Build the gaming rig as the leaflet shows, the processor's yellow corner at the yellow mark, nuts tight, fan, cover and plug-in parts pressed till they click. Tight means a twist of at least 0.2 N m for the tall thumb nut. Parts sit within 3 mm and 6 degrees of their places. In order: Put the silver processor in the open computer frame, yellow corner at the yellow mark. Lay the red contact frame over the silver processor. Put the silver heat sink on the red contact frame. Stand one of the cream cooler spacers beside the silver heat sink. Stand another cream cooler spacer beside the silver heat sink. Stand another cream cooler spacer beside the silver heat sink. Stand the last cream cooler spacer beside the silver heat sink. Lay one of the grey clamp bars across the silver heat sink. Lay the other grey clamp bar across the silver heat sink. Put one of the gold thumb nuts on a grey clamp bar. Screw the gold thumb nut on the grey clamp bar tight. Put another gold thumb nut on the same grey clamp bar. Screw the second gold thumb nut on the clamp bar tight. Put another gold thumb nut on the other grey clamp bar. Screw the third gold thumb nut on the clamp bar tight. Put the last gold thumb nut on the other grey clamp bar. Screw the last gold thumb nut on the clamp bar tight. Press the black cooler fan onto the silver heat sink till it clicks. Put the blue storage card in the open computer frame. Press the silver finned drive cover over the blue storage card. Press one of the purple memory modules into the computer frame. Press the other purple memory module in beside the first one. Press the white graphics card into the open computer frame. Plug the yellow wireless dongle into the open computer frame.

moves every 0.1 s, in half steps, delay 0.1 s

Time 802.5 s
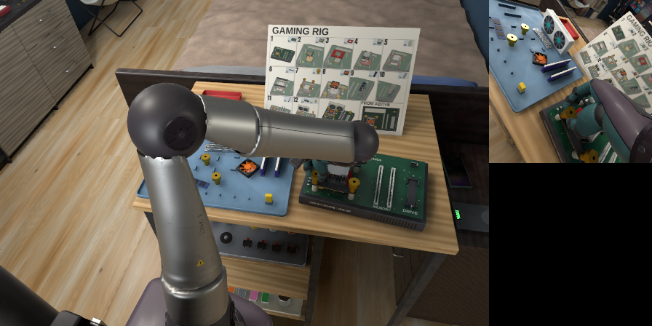C547 R528667392499600500472500596012t505534622i525557623m509564625r490543556l478542551e469573336

Rt522535482
Rt522535482i496488495m502481491
hold
Rt521535482i495485494m504483491
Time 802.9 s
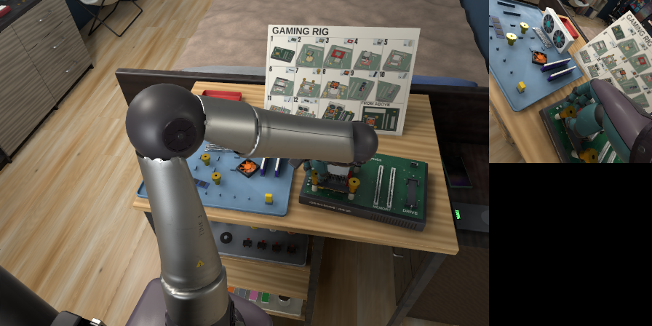C547 R528667392500600500473500596012t508534623i525559624m501562624r490543556l478542551e469573336

hold
hold
hold
hold
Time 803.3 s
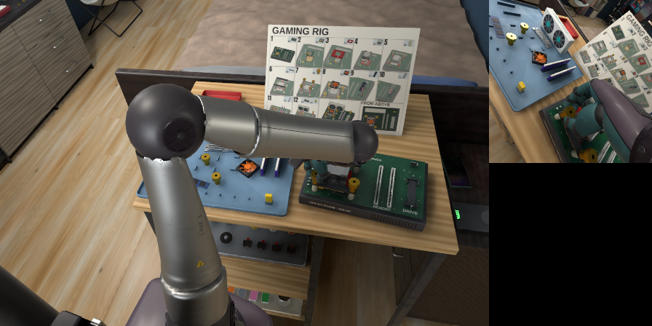C547 R528667392500600500473500596013t511533623i524560625m504563624r490543556l478542551e469573335

hold
hold
Rt519535481i496483492m501481490
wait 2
Rt511521492i497490496m503489495
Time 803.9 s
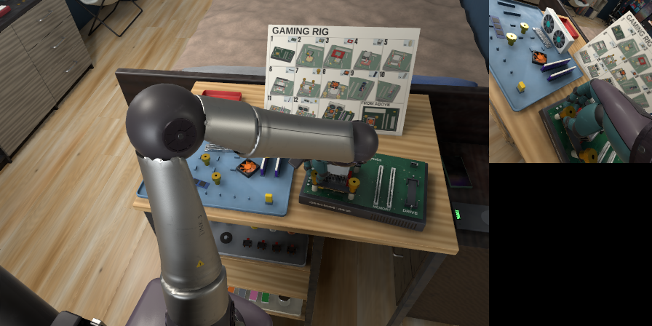C547 R528667392500600500473500596013t512533623i524560624m502562624r490543556l478542551e469573336

R501496502t500502500i500499500m501500500
Rt499498500i500502500m501503500
Rt500497500i500504500m500504500
Rt502492499i500507500m500508500r500499502l500499501
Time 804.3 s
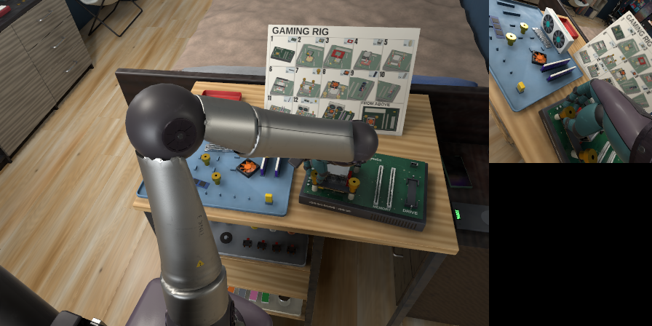C547 R528667392500600500473500596017t511531624i525561625m502563625r490543556l478542551e469573335

Rt503492500i499508500m502506501r500499504l501498503
Rt503495501i499505501m503503501l501498505
Rt502499501r500499506l500500504
R499494498l500500503
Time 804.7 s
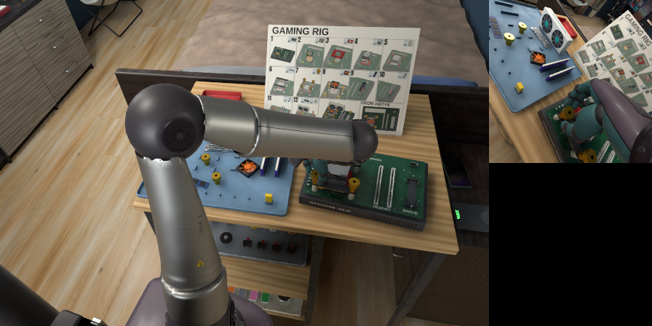C547 R528667392500600500474500597032t513523624i524570625m504570625r490542559l479540554e469572335

R499484498t501501500m501500500r500499505
R501476497r500500502l500500502
R501474497r500500502
R501478497l500500502
